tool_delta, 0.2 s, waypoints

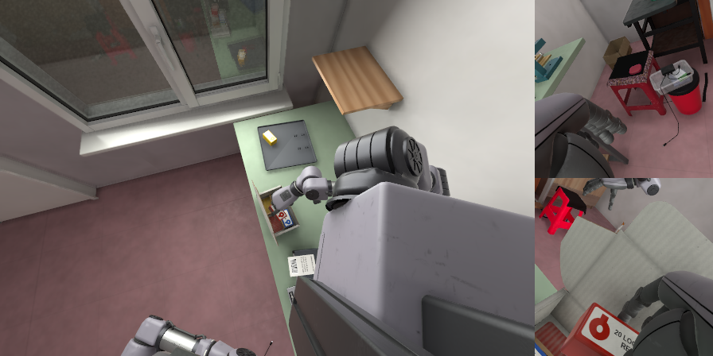R 55 792 163, -14 99 -3, -84 -13 -53, 17, tips 22 32 125, 24 87 126, 5 40 64, -11 40 66, -27 37 59. L -319 854 -373, -9 100 -1, -78 -6 62, 96, tips 15 12 123, 26 -105 124, 5 -106 125, -16 -106 122, -40 -102 103. Base. Head -74 69. Camera 923, 0 93 36, 100 0 0

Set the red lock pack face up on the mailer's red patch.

R529517506493503520485t501509498i499489500m500500500r500500500l500500500 L500500500 B500500500
